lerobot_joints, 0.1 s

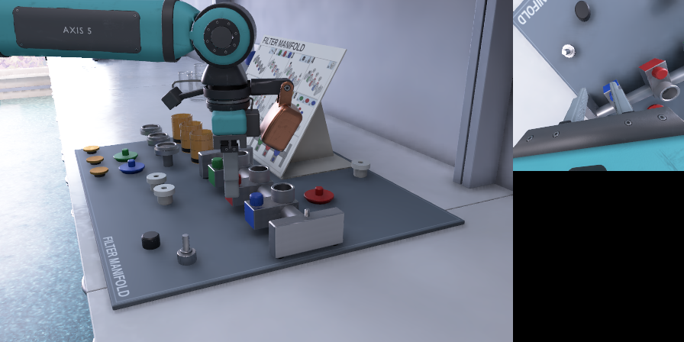R joints 25 20 73 0 87 -6, 793 -333 111, 0 0 -100, 31 95 0, 42. Base. Camera 571 -1005 391, 34 87 -35, 93 -37 -2
{"j1.pos": 24.5, "j2.pos": 20.4, "j3.pos": 72.5, "j4.pos": 0.1, "j5.pos": 86.6, "j6.pos": -6.5, "grip.pos": 38, "forward.pos": 0.0, "left.pos": 0.0, "turn_left.pos": 0.0}

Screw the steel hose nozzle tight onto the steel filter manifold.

{"j1.pos": 27.3, "j2.pos": 16.3, "j3.pos": 80.0, "j4.pos": 0.2, "j5.pos": 83.2, "j6.pos": -20.8, "grip.pos": 38, "forward.pos": 0.0, "left.pos": 0.0, "turn_left.pos": 0.0}
